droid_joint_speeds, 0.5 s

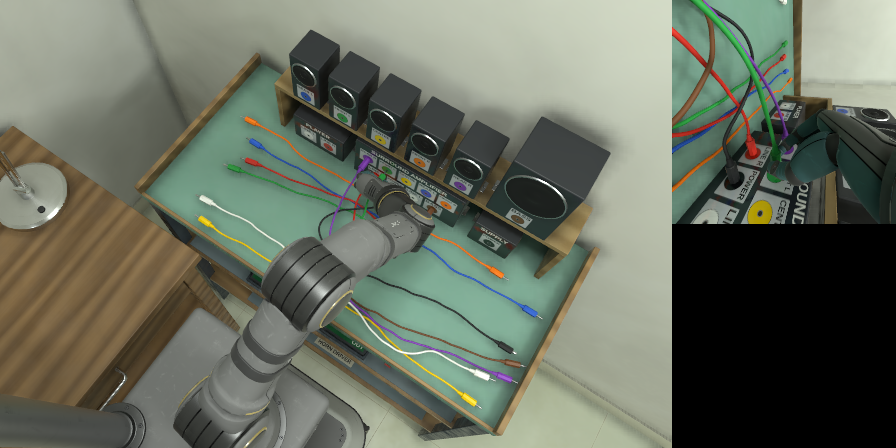R joints 8 37 -2 104 -92 -47 -5, 571 55 84, 66 7 -74, -4 100 5, 2, tips 12 28 104, 14 49 105, 6 37 54. Torso joints 589. Base. Camera 111 -148 1062, 32 21 -92, 56 -83 0

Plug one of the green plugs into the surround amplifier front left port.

[0.00, 0.02, 0.00, -0.04, -0.01, 0.00, 0.02, 1.00, 0.000, 0.000, 0.000, 0.000, 0.000, 0.000, 0.000, 0.000, 0.000, 0.000, 0.000, 0.000, 0.000]
